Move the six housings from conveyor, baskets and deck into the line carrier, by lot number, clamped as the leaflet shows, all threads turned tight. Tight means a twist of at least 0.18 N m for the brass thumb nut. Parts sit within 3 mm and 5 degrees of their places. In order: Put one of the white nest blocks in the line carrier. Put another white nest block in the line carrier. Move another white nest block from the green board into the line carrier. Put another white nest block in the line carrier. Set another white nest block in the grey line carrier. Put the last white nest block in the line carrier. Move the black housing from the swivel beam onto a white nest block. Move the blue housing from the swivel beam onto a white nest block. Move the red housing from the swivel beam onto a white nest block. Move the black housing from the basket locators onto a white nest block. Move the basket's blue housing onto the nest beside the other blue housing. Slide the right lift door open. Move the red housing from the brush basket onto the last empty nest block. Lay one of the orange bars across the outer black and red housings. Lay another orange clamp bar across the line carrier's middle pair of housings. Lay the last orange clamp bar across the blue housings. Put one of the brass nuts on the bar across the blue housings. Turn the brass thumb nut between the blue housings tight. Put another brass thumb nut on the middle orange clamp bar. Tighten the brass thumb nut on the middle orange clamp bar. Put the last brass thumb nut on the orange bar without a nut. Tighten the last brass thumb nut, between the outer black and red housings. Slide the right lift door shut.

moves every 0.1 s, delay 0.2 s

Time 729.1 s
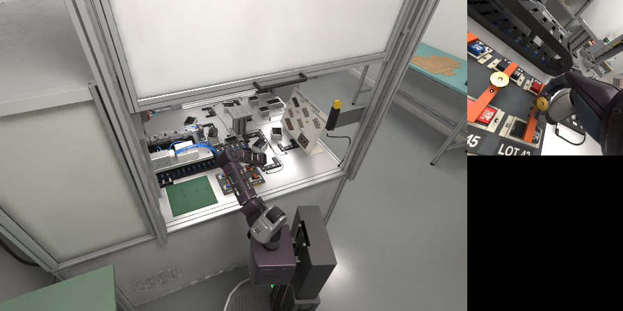C543 R530795533500600500479500598025t513520604i520559605m505558605r492534555l482533550e494716475

Rt500499500
Ri500497501m500499500
Ri500497501
Ri500496500m500501500
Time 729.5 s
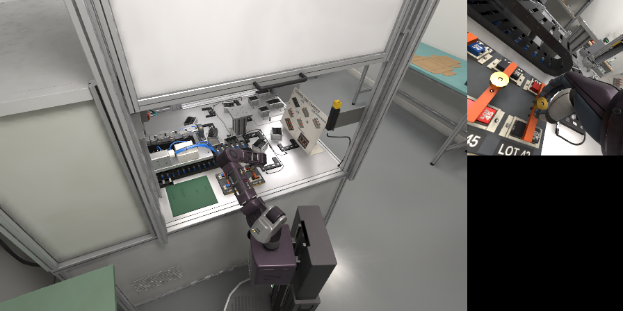C543 R530795533500600500479500598022t513520604i520556605m505555605r492534555l482533550e494716475

Ri500494500
Rt500507499i500496499m500496499
Rt501518496i499491497m499491497r500500498l500500498
R500500498500501500500t502524492i498488495m499488495
R500499498500507500500t502521493m499490496r500500497l501500498
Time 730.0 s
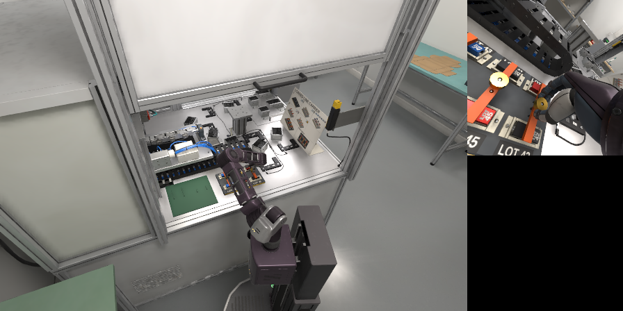C543 R530795533500600500479500598020t513521604i520553606m505554605r492534555l482533550e494716475

R500499498500515500500t503521493i498487496m500489496l501501498e495496495
R500499499501519500500r500500498
R500499499501520500500t505522492i497486495m500488495r500500498l500500498
R500499499500520500500t507525491i497486495m499486494r500500498l500500498
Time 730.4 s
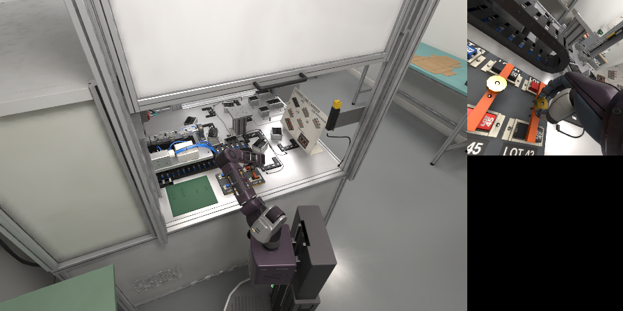C543 R530795533500600500495500600017t509523604i521552605m505554605r492534552l483534547e492715473

R500499498500520500500t508528489i497485494m499484493r500500498
R501499498500520500500t509529488i497485494m499483492r500500498l500500498
R502499498500521500500r500500498
R502500497499521500500m498482491r499501498l500501498
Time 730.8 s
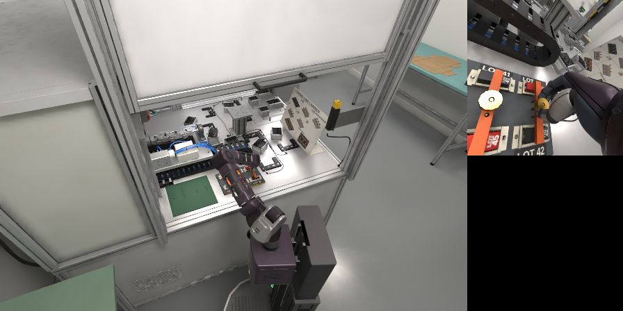C543 R530795533500600500523500597016t509524604i521550605m506554606r492534550l482534545e488714470

R503500497499520499500
R503499497500520499500
R503499497501519500500t511528488i498487495r500501499l500501499
R503499497501513500500
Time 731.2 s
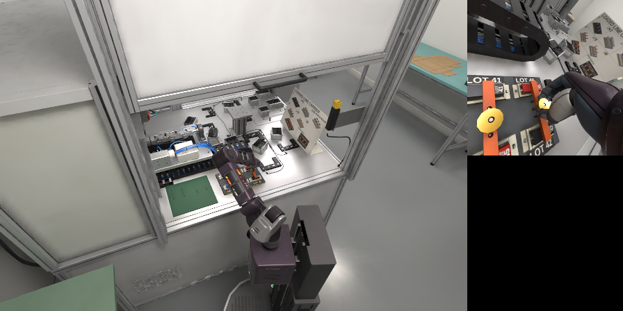C543 R529795533500600499549500587015t509524604i520550605m503555606r491535548l482534543e491709469

hold
hold
hold
hold
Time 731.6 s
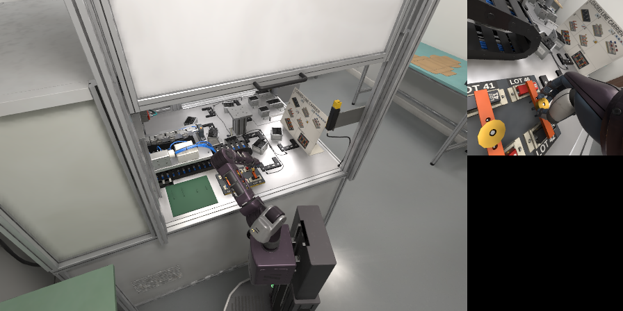C543 R530795533500600500558499581014t509525604i521550605m502554605r492535547l482535542e488711468

Rt507515495i498493497m501491496
Rt499500500i499500500m500499500
Rt500498500i500502500m500502500
Rt500496500i500504500m499504500
Rt502492500i500511500m500509500r500500501l500499501
Rt504492501i499512500m502508500r500499505l500498504
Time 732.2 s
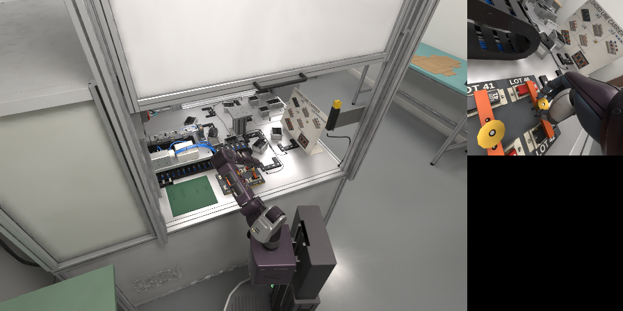C543 R530795533500600500558499581019t507522604i522552605m502556606r492535547l482535542e488711468

R501500498t504496501i499511500m503504500r500499504l500499503
Ri498503500l501498503
R500500499500496500500i499499500r500500502l501499504
R500500498499488500500e522485505
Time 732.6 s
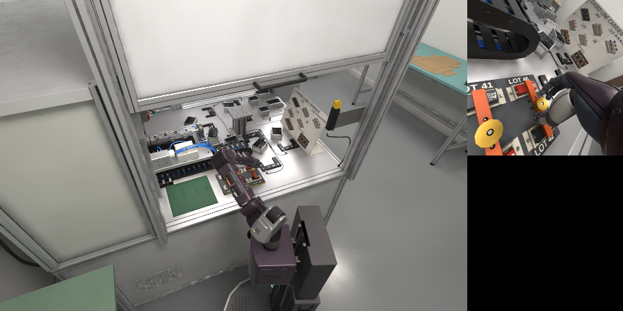C543 R530795533500600500558500581036t511515604i521564605m504563606r492534551l482534546e488711468

R500500497499482500500r500500502e512494504
R501500498500480500500r500500502
R500499500501474500500l500500501
R499499500501467500500r500500502
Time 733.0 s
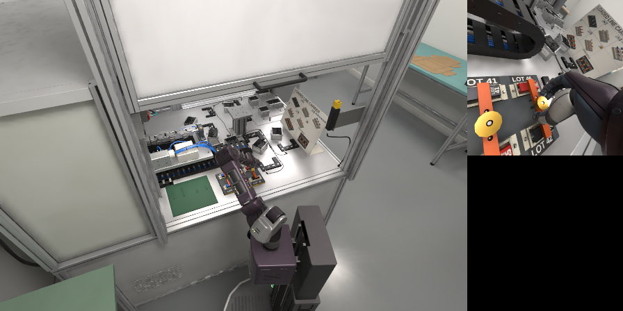C543 R530795532500600499547501588034t512516605i520562605m505563606r492534553l482532549e493708469

R500499500500462500500e509511513
R501499499500461500500
R501499499500469500500
R500500499500484500500
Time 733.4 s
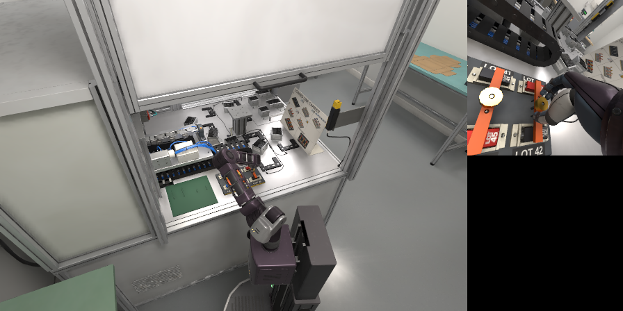C543 R530795533501600500506500600034t512516605i520562605m505563606r492534555l482532550e491714472

hold
hold
hold
hold
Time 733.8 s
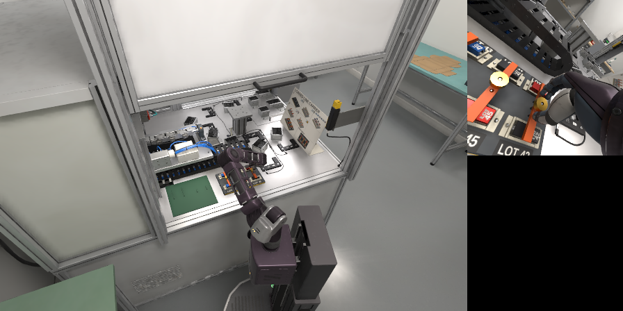C543 R530795533501600500478500598034t512516605i520562605m505563606r492534555l482532550e495715475

Rt501505500i500495500m501494500
hold
Rt500505500i500495500m500494500
Rt500505500i500495500m500494500
Rt500505500i500495500m500494500
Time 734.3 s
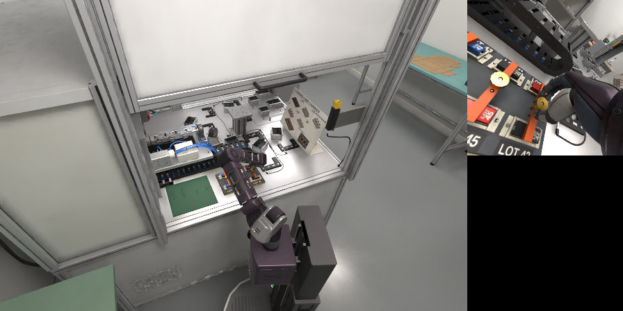C543 R530795533501600500478500598024t513520605i520558605m506557606r492534555l482532550e495715475

Rt500500499i500495500m500496500
Rt500502499i500499499m500497498
Rt501515496i499494498m499492496r500500499l500501499
Rt503526491i498489496m499487494r500500498l501500498
Rt504532487i498485495m499485493
R499499499500502500500t504530487r500500498l501500498
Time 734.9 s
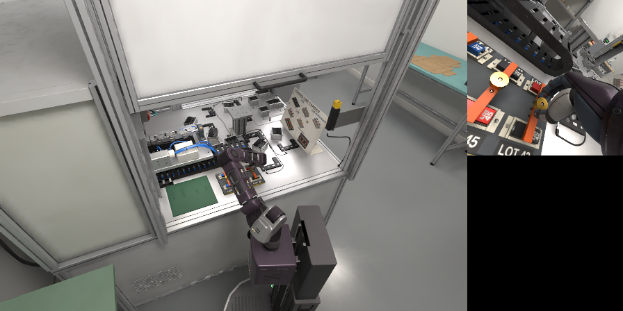C543 R530795533501600500478500598018t512523604i520554605m505554605r492534555l482533549e495715475

R499499499500509500500t503526490i498487496m500487494r500500498l500500498
R499499499501516500500t503521493i497490497m500489496r500500498
R500499499501519500500r500500498l500500498
R500499499500520500500m500489495r500500498
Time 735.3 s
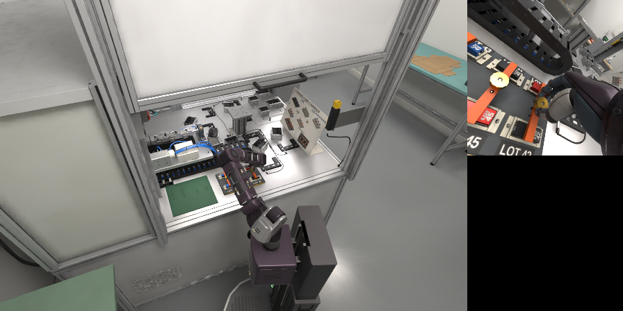C543 R530795533500600500483500599016t511524604i521553605m505553605r492534552l483533547e494715475

R500499499500520500500t507523491i498489496m500487494r500500498l500501498
R500499499500520500500t509526490i498488496m499486493r500500498
R500499498500520500500t510529488i498487495m498484492r500500498l500501498e498492494
R500499498500520500500t512530487m498483492r500501498
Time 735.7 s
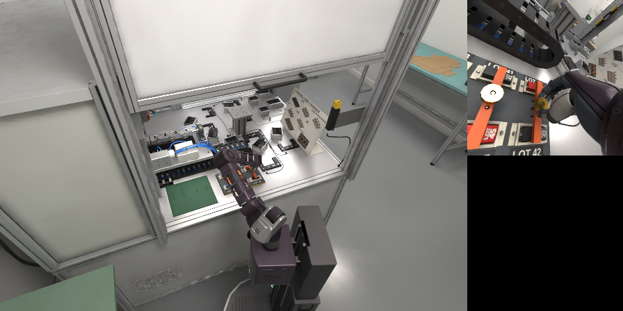C543 R530795533500600500510500600016t508524604i520553605m506554606r492534550l482533545e490714472

R501499498500521500500t514529487l500501499
R501499497499521500500
R499498499500520500500t516528487i496486494r499501499e513486499
R499498500501518500500e495502498
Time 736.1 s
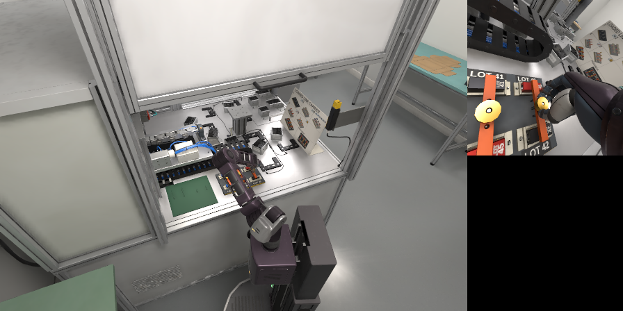C543 R530795533500600500537500593014t505526603i521552605m503553605r492535548l482534543e490711469

R499498499501512499500t517527488i495484494m501486493
Rt518528487r500501500e489509499
hold
Rt520529487
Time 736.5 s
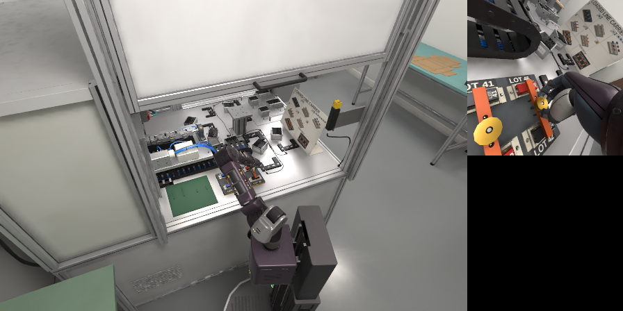C543 R530795533501600500558500582013t504526603i521553605m503552605r491536547l482535543e490709469

hold
Rt521529486i496483493
hold
hold
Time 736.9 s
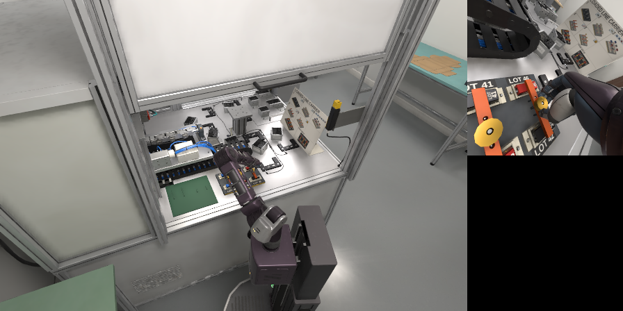C543 R530795533501600500558500582013t505526603i521553605m503552605r491536547l482535543e491709469

R500499499500500500500
hold
hold
hold
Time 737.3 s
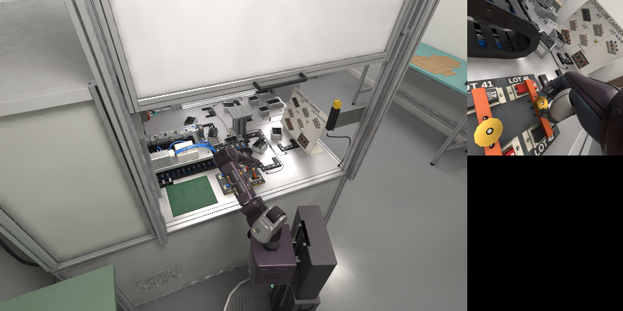C543 R530795533501600500557500582014t505526603i520553605m503551605r491536547l482535543e491708469

Rt513519494i498489496m501492496
Rt503503500i500498500m500499500
Rt500498500i500502500m500502500
R499500498t500497500i499504500m499504500
Rt503492500i500508500m500508500r500499501l500500501
Rt506491501i499509500m501509500r500500503l500499503
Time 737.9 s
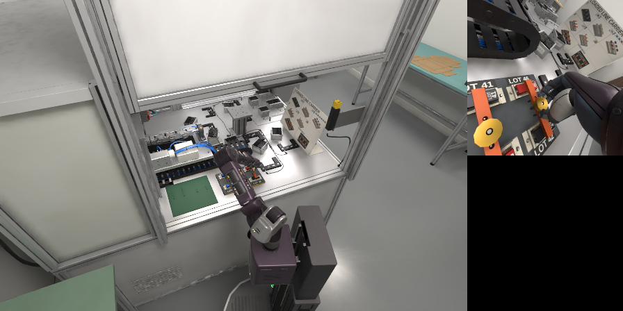C543 R530795533501600500558500582016t504524604i521554605m503553606r491536547l482535543e491709469

Rt507494501m502507500r500498505l500499502
Rt505498501i499501500m502503500r500499503l501499504
R500495499t503501500m502500500r500498503
R500486499r500499503l500499503
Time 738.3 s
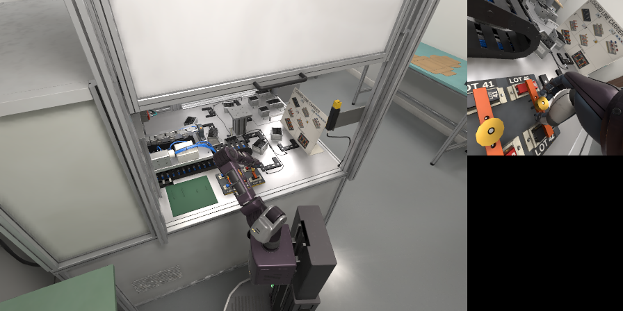C543 R530795533501600500558500582035t510516604i520564605m504562605r492535551l482534545e491709469

R498474498l500499502
R495464495501499501500l500500501
R489458492501496502500r500500502l500500501
R482456487502493503500e495475472
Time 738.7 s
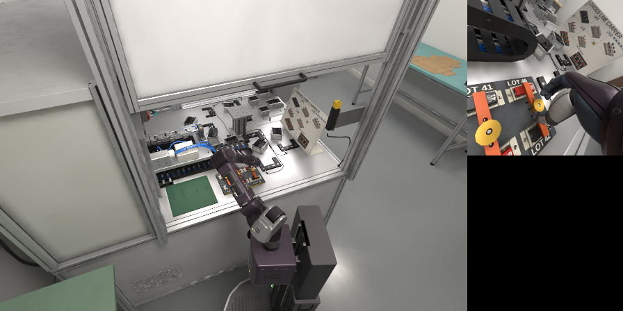C543 R530789533500600500558500582032t512517604i520562605m505562605r492533554l482533549e485708464

R475457483502490504500e498470467
R472460481502489504500e501471464
R470462480503488504500e501474463
R469464479503487505500
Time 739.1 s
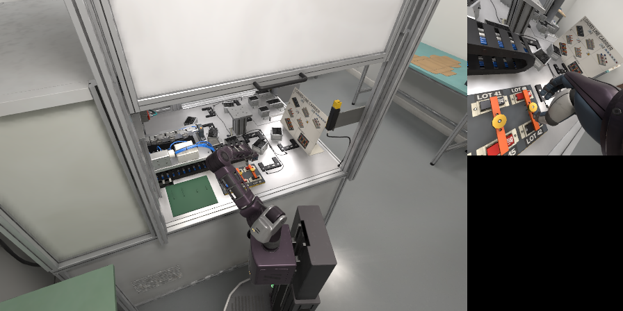C543 R521771528496600503549500587032t512517604i520562605m505562605r492533556l482533550e484697451

R467468479502486505500
R467478480501486505500
R470488483500487504500
R475495487500488504500
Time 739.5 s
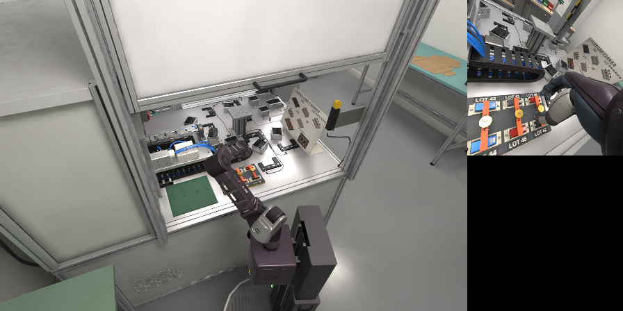C543 R508758520489599505532499595032t512517604i520562605m505562605r492533556l482533550e485688436

R482498490500491503500
hold
hold
R500500499
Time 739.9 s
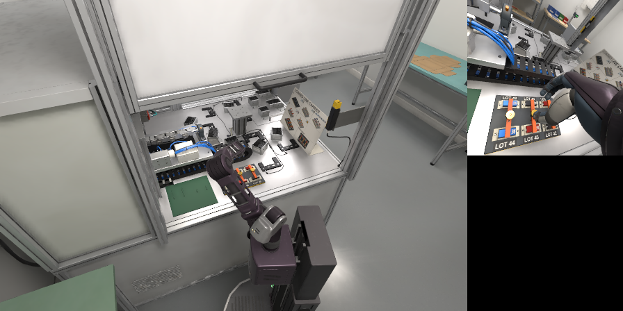C543 R499756515484599503519500598032t512517604i520562605m505562605r492533556l482533550e487685432

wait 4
R501499499
hold
hold
hold
R500500498
R496502495499498499500
R487506490499494497500e485509494
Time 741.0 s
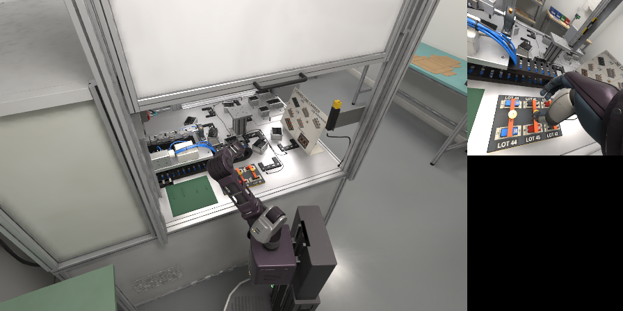C543 R499756515484599503518500598032t512517604i520562605m505562605r492533556l482533550e488685432

R476511483498489496500e471519488
R466517477498484495500e460530483
R460522473499480494500e456538480
R460526472501478494500e457544478
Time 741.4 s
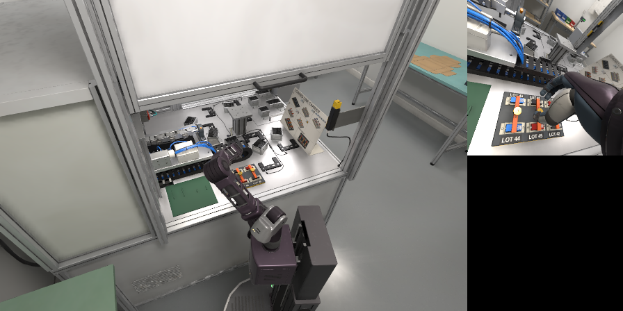C543 R494758512487599500510501599032t512517604i520562605m505562605r492533556l482533550e482688429

R463527474502477495500e462546480
R470525478502479496500e470543483
R479520484502483497500e480534488
R488512490502489499500e489522493
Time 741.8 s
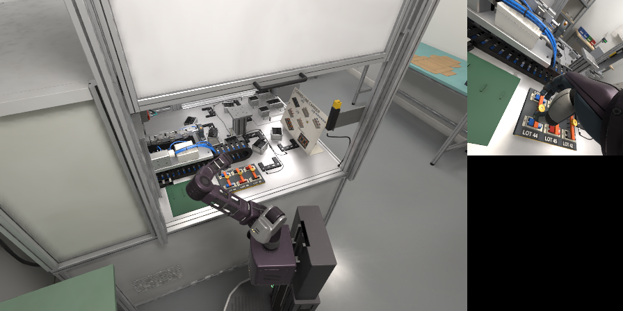C543 R477770500496600499477501597032t512517604i520562605m505562605r492533556l482533550e462709418

R496505495501495500500
hold
hold
hold
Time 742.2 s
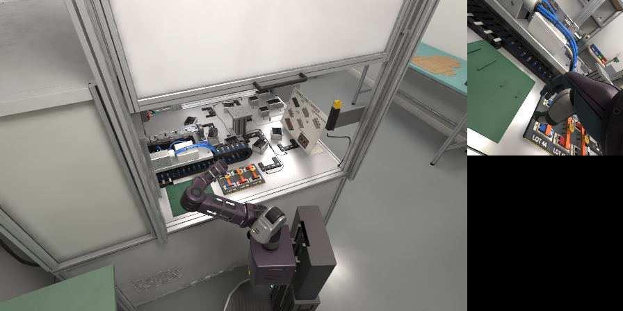C543 R473774497499600500465499594032t512517604i520562605m505562605r492533556l482533550e459715416

R500499499
B499500501
B497501502
B493502505
B488502508
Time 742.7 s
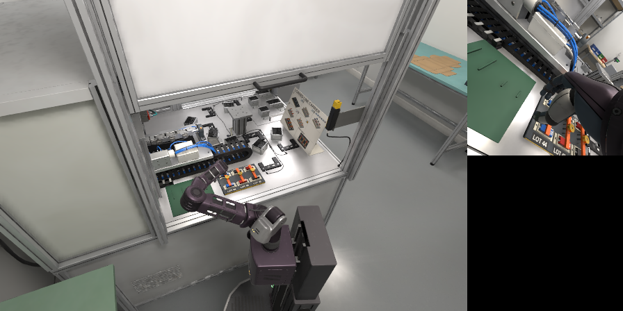C543 R472774497499600500464499593032t512517604i520562605m505562605r492533556l482533550e460715416

B484503511
B481504513
B477505516
B474505519
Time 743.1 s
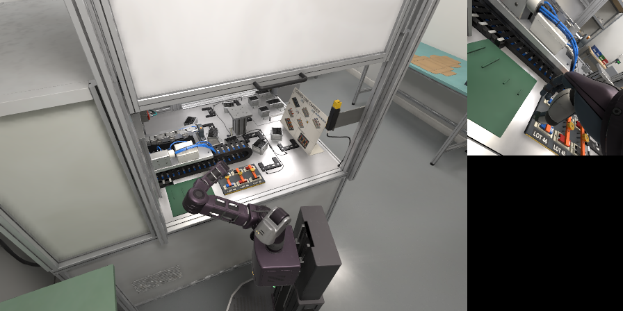C543 R475774494499600500462499592032t512517604i520562605m505562605r492533556l482533550e465715412

B470506522
B466507524
B463507527
B460507529
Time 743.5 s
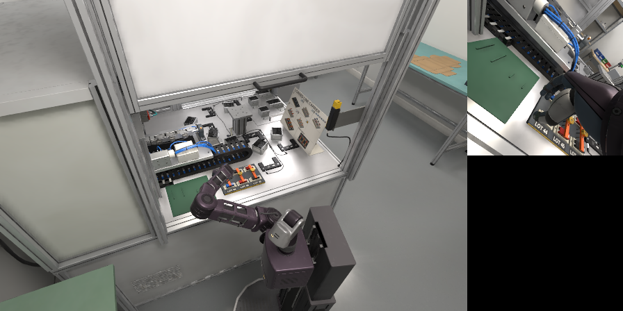C543 R479774488499600500457499590032t512517604i520562605m505562605r492533556l482533550e472715407

B457508531
B453509533
B451509535
B447510537
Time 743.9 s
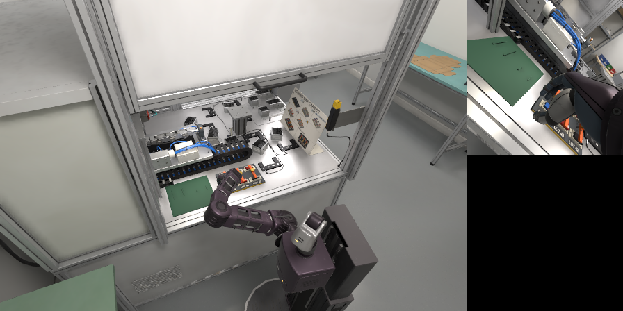C543 R488774478499600500448499586032t512517604i520562605m505562605r492533556l482533550e492715395

B445510539
B443510541
B440510543
B437511545
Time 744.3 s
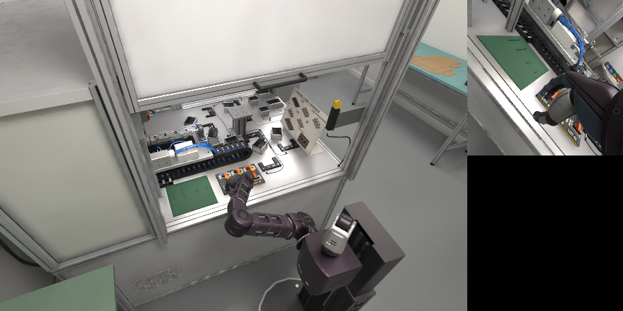C543 R499774468499600500440499580032t512517604i520562605m505562605r492533556l482533550e509715387

B436512545
B433512547
B431512549
B431511550
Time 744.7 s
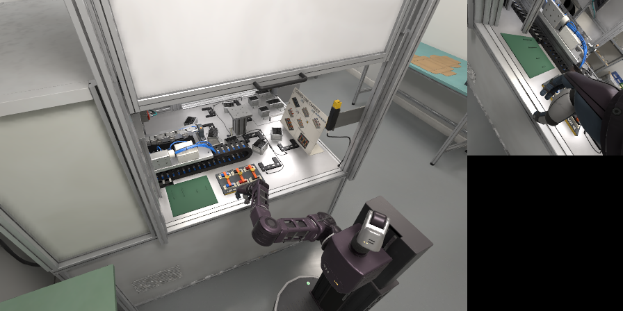C543 R514774457499600500430499571032t512517604i520562605m505562605r492533556l482533550e534715378

B429512551
B428512550
B427512551
B427512552
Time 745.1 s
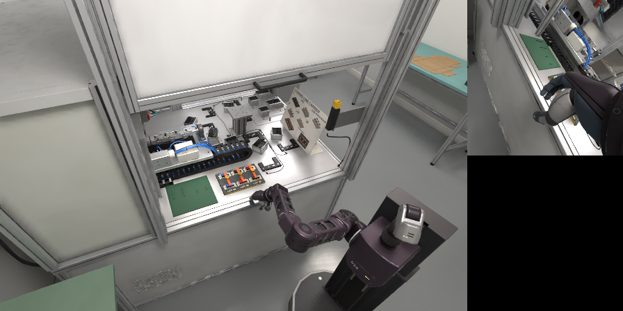C543 R535774447499600499419499558032t512517604i520562605m505562605r492533556l482533550e573715372

B426513553
B426513552
B427512552
B425512553
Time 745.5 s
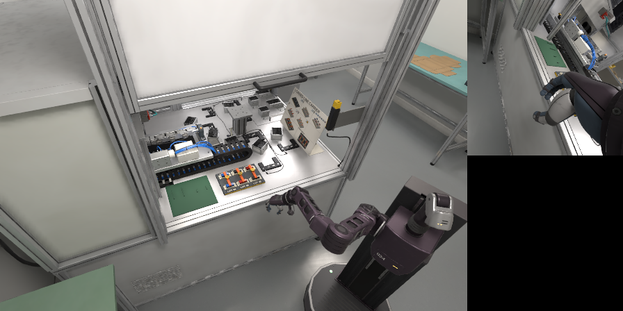C543 R557774440499600499410499544032t512517604i520562605m505562605r492533556l482533550e606715373

B425512553
B426512553
B428512552
B430512550
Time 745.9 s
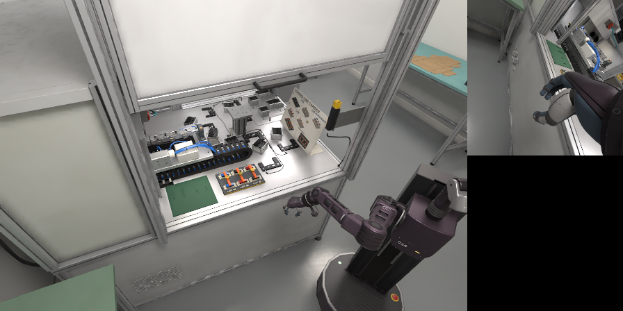C543 R578774437499600499404499529032t512517604i520562605m505562605r492533556l482533550e638715379

B429512550
B430512550
B433512548
B436512546
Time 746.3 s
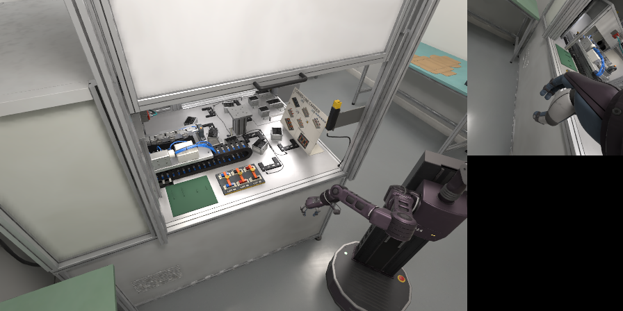C543 R600774438499600499401499514032t512517604i520562605m505562605r492533556l482533550e668715389

B437511545
B439510543
B441510542
B442511541
